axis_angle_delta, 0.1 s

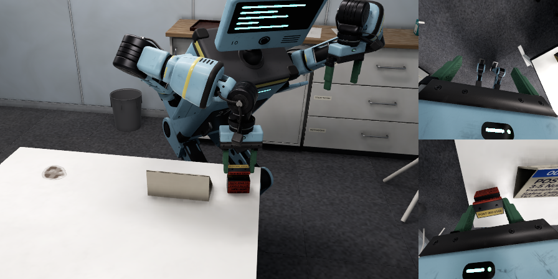R 527 -289 73, 0 0 -100, -50 -86 0, 61. L 503 110 243, 0 0 -100, 0 -100 0, 110. Camera 1267 -873 652, -74 49 -46, 54 84 2

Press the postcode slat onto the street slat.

right position: 0.3 -0.1 -0.8; gripper: 4.6
left position: 0.0 0.0 0.0
